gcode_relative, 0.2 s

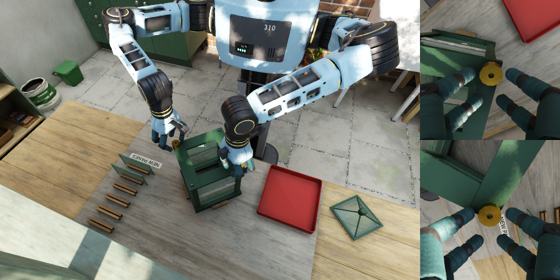R 490 -174 221, -1 0 -100, 95 -31 -1, 35, tips 19 -25 131, 19 26 131, -19 16 129, -19 -16 129. L 517 49 222, 0 0 -100, 58 81 0, 35, tips 18 26 131, 19 -25 131, -19 -17 129, -19 16 129. Camera 846 125 810, -54 -25 -80, -35 93 -5

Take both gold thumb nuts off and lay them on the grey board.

T1 G91 G1 X-6.3 Y5.7 Z-0.1 A0.0 B0.0 C-24.5 S34.2
T1 M100 (thumb) 0.0 2.2 0.0
T1 M100 (index) 0.0 -2.7 0.0
T1 M100 (middle) 0.0 1.7 0.4
T1 M100 (ring) 0.0 -1.3 0.5
T2 G91 G1 X-7.4 Y-3.2 Z-0.4 A0.0 B0.1 C-24.2 S34.3
T2 M100 (thumb) 0.0 -3.5 0.9
T2 M100 (middle) 0.0 -1.5 0.7
T2 M100 (ring) 0.0 1.8 1.1
